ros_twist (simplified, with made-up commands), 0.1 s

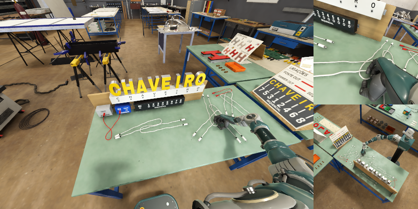R 464 -538 1, 0 39 -92, 100 1 0, 10, tips 17 29 106, 17 66 108, 6 43 74, -10 40 66, -21 39 60. Base. Head -11 46. Camera 131 -23 668, 68 -14 -72, -20 -98 0

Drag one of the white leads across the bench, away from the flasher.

twist: {linear: {x: -0.002, y: 0.000, z: -0.005}, angular: {x: 0.00, y: 0.00, z: 0.00}}
gripper: {position: 0.010}
thumb: {thumb_x: 0.000, thumb_y: 0.000, thumb_z: 0.000}
index: {index_x: 0.000, index_y: 0.000, index_z: 0.000}
middle: {middle_x: 0.000, middle_y: 0.000, middle_z: 0.000}
ring: {ring_x: 0.000, ring_y: 0.000, ring_z: 0.000}
little: {little_x: 0.000, little_y: 0.000, little_z: 0.000}
cmd_vel: {linear: {x: 0.000, y: 0.000}, angular: {z: 0.00}}
head: {pan: 0.00, tilt: 0.00}
